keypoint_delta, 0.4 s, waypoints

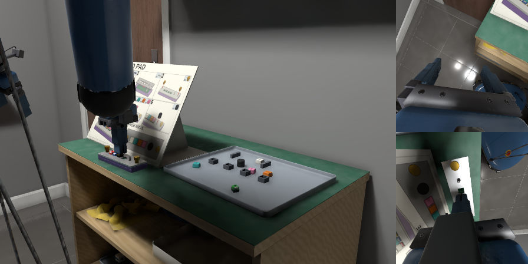R -217 285 908, 0 100 0, -68 0 -73, 3. L -544 181 994, 0 88 47, 87 24 -43, 94. Camera 329, 0 25 97, 100 0 0

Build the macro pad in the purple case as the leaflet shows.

R500513499497500497503500504 L500500500
